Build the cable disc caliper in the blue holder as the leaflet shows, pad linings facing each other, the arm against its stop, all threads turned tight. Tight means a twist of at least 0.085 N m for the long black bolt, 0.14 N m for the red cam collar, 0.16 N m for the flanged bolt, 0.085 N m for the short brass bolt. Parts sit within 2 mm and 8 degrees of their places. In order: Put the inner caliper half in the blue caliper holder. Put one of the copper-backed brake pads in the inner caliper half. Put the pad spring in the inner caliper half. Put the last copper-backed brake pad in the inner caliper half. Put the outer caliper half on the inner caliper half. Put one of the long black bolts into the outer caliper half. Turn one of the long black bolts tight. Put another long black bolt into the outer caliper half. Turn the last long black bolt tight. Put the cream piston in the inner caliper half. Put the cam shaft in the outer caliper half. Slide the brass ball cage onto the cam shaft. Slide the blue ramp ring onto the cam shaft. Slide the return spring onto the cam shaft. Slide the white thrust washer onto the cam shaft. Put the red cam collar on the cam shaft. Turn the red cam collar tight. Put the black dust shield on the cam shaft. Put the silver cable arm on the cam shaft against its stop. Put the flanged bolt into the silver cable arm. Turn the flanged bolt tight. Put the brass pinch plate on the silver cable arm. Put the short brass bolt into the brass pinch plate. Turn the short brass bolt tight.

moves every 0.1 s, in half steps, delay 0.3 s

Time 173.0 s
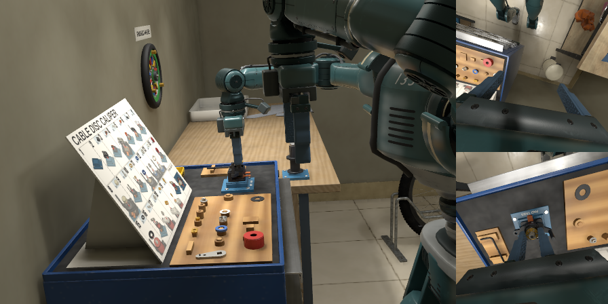C516 R497602589502600500496500400024e564552620 L520558442500600500501500400110e550516375

R500508500
R500508500
R500506500
hold
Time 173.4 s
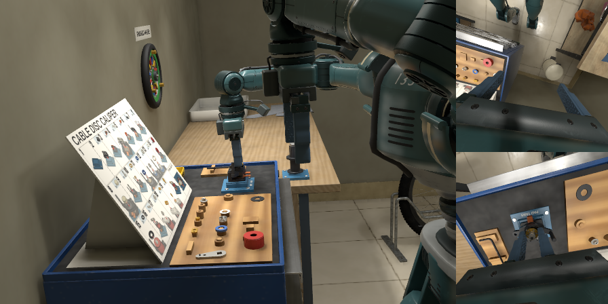C516 R496604589503600500496500400024e564553620 L520558442500600500501500400110e550516375

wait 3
R500502500500500500510
R500502500500500500507
hold
hold
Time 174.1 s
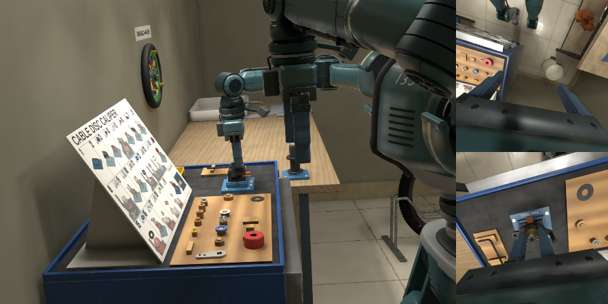C516 R496605589503600500496500400024e564553620 L520558442500600500501500400110e550516375

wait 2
R500478500
R499456493
R496454467
R492468437
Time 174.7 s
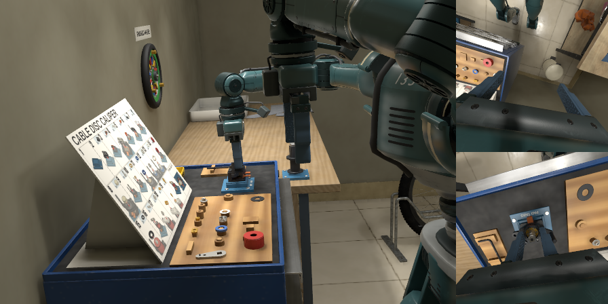C516 R497605589504600500496500400031e564553620 L520558442500600500501500400110e550516375

R484488406e448496481
R482504385498500501503e433496470
R482512375500500503500
R484514375
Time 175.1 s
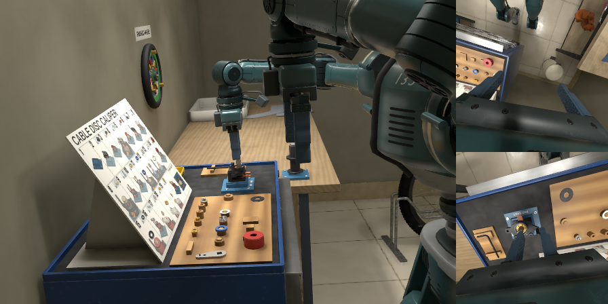C516 R496596580503600500496500400031e560552619 L521558442500600500501500400110e550516375

R483514376498500501500
R482514375
R482514375500500503500e423500429
R484512375
